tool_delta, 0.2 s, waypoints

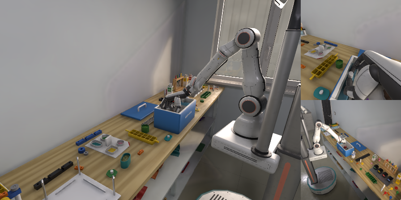R 130 548 1182, -25 89 -37, -87 -5 48, 11, tips 26 43 154, 25 87 157, 9 64 89, -14 61 80, -32 60 72. Base. Camera 666, 1 35 94, 100 -2 0

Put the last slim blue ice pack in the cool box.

R500500501500500500504t499496501i499500500m500500500r500500500l500500500 B500500500
